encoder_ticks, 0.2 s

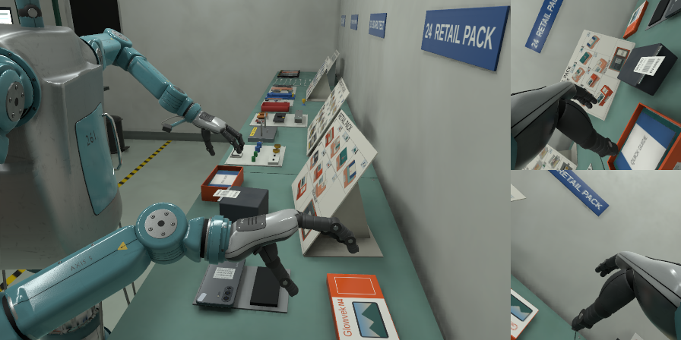R joints -6 40 -1 126 -16 -40 54, 504 -354 206, 71 -10 -69, 69 -10 72, 96, tips 15 -9 124, 21 102 125, 4 103 125. L joints 5 95 -35 132 3 -28 60, 409 348 151, 37 15 -92, -81 53 -24, 85, tips 15 3 124, 21 -97 125, 4 -97 125. Torso joints 362. Base. Camera 355 -806 537, 12 92 -37, 99 -13 -1
1979,2501,2034,3487,1867,1595,2660,96,15,-9,124,21,102,125,4,103,125,2109,3126,1650,3553,2084,1731,2732,85,15,3,124,21,-97,125,4,-97,125,362,0,0,2048

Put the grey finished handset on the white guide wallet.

1978,2501,2034,3487,1867,1595,2660,96,15,-9,124,21,102,126,4,103,125,2118,3045,1620,3603,1944,1697,2754,85,15,3,124,21,-97,125,4,-97,125,362,0,0,2048
